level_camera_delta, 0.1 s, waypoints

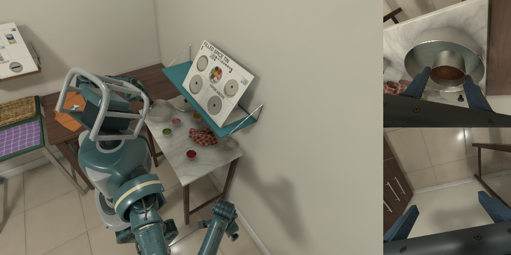R 142 880 265, 14 99 9, -51 0 86, 110. L -295 976 1123, 45 89 1, -2 -1 100, 61. Base. Camera 1084, 1 74 67, 100 -1 0

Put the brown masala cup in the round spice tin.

R500500500500500500500 L505508498500499500495 B500500500
